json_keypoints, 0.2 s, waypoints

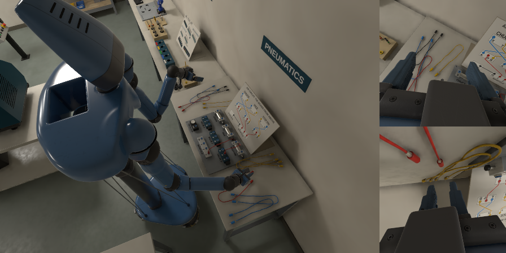R 580 -278 875, 78 25 -58, -31 95 -1, 26. L 504 371 1178, 72 26 -64, 34 -94 0, 94. Base. Camera 175 -661 2134, 12 56 -82, 93 -34 -10
{"right": {"points": [487.3, -308.0, 944.6, 587.7, -300.2, 875.4, 573.3, -256.4, 874.8]}, "left": {"points": [417.2, 339.2, 1255.0, 523.2, 317.4, 1178.0, 484.1, 424.4, 1178.1]}, "base": [0.0, 0.0, 0.000]}

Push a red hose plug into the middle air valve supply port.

{"right": {"points": [489.7, -306.5, 918.6, 590.5, -299.6, 849.8, 576.9, -255.6, 849.7]}, "base": [-0.1, 0.0, 0.000]}
